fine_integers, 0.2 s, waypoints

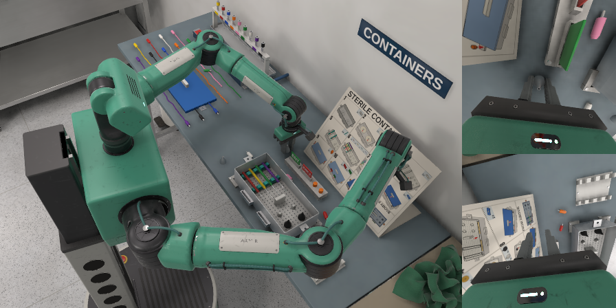R 745 -234 186, 0 0 -100, -98 -21 0, 27. L 642 132 14, 0 0 -100, -98 -22 0, 24. Base. Camera 83 -794 1274, 21 60 -77, 94 -34 0
74496,-23388,18566,-24388,19757,-38,2674,64241,13249,1437,24478,-19668,26,2352,0,0,0

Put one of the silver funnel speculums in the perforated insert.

74499,-23435,18555,-24460,19648,-115,2674,64093,12948,5026,24429,-19733,-13,0,-12,-65,-4
